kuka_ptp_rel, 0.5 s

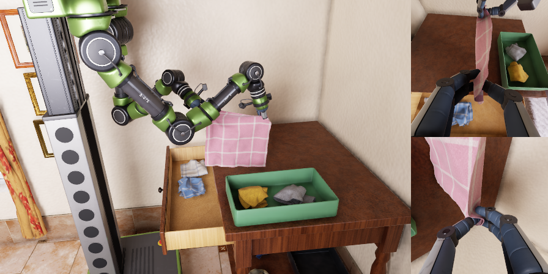R joints -12 30 96 -6 -108 -74, 664 -27 1046, 30 62 -73, -11 78 62, 0, tips 0 -5 145, 12 1 147, -12 5 147. L joints -33 -9 139 19 -76 104, 455 -8 1046, 71 -6 -71, -10 -99 -2, 0, tips 0 -1 140, 12 -6 146, -12 -6 144. Torso joints 650. Base. Camera 256 -1214 1542, 12 89 -43, 99 -16 -5

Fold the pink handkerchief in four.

R: PTP_REL {A1 -3.74, A2 -0.02, A3 -4.66, A4 -1.02, A5 4.32, A6 3.76}
L: PTP_REL {A1 7.63, A2 -4.51, A3 -0.76, A4 6.70, A5 2.34, A6 -7.83}
